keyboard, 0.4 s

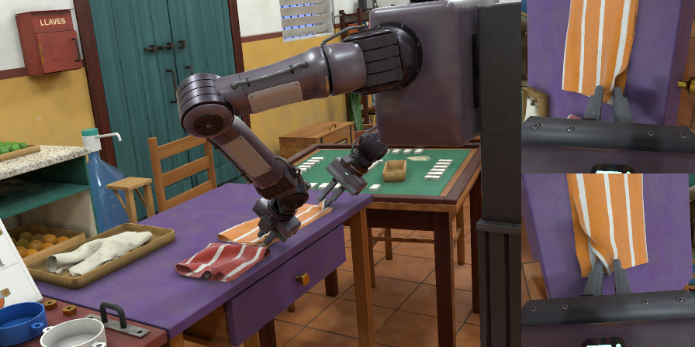R 129 517 1694, -70 71 12, -58 -65 48, 14. L -43 517 1442, -34 71 62, 60 67 -43, 15. Base. Camera 1341, -3 24 97, 99 11 0

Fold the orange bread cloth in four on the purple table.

R> d5 s3 k1 e1 L> d3 s4
